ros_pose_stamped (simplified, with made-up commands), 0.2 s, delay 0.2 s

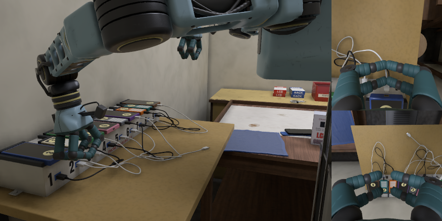R 375 -205 1125, 7 0 -100, -1 100 0, 13, tips 19 -15 109, 19 15 109, -19 15 109, -19 -15 109. L 473 291 928, -20 -3 -98, -1 100 -3, 0, tips 19 4 108, 19 -5 108, -19 -5 109, -19 5 109. Base. Camera 79 779 1199, 36 -90 -24, -93 -37 -1
right_pose: {position: {x: 0.3750, y: -0.2048, z: 1.1249}, orientation: {x: -0.004, y: 0.999, z: 0.000, w: 0.036}}
right_gripper: {position: 0.0131}
right_thumb: {thumb_x: 0.0186, thumb_y: -0.0148, thumb_z: 0.1092}
right_index: {index_x: 0.0186, index_y: 0.0145, index_z: 0.1090}
right_middle: {middle_x: -0.0186, middle_y: 0.0148, middle_z: 0.1087}
right_ring: {ring_x: -0.0186, ring_y: -0.0145, ring_z: 0.1091}
left_pose: {position: {x: 0.4729, y: 0.2906, z: 0.9284}, orientation: {x: 0.005, y: -0.995, z: 0.017, w: 0.100}}
left_gripper: {position: 0.0000}
left_thumb: {thumb_x: 0.0186, thumb_y: 0.0042, thumb_z: 0.1079}
left_index: {index_x: 0.0186, index_y: -0.0050, index_z: 0.1082}
left_middle: {middle_x: -0.0186, middle_y: -0.0053, middle_z: 0.1087}
left_ring: {ring_x: -0.0186, ring_y: 0.0055, ring_z: 0.1089}
base: {forward: 0.0000, left: 0.0000, turn_left: 0.000}

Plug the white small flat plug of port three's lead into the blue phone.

right_pose: {position: {x: 0.3745, y: -0.2044, z: 1.1251}, orientation: {x: -0.004, y: 0.999, z: 0.000, w: 0.036}}
right_gripper: {position: 0.0130}
right_thumb: {thumb_x: 0.0186, thumb_y: -0.0147, thumb_z: 0.1093}
right_index: {index_x: 0.0186, index_y: 0.0142, index_z: 0.1089}
right_middle: {middle_x: -0.0186, middle_y: 0.0147, middle_z: 0.1088}
right_ring: {ring_x: -0.0186, ring_y: -0.0142, ring_z: 0.1090}
left_pose: {position: {x: 0.4773, y: 0.2905, z: 0.9263}, orientation: {x: 0.006, y: -0.995, z: 0.015, w: 0.097}}
left_thumb: {thumb_x: 0.0186, thumb_y: -0.0077, thumb_z: 0.0975}
left_index: {index_x: 0.0186, index_y: 0.0140, index_z: 0.0892}
left_middle: {middle_x: -0.0186, middle_y: 0.0137, middle_z: 0.0897}
left_ring: {ring_x: -0.0186, ring_y: -0.0135, ring_z: 0.0898}
base: {forward: 0.0001, left: 0.0000, turn_left: 0.000}
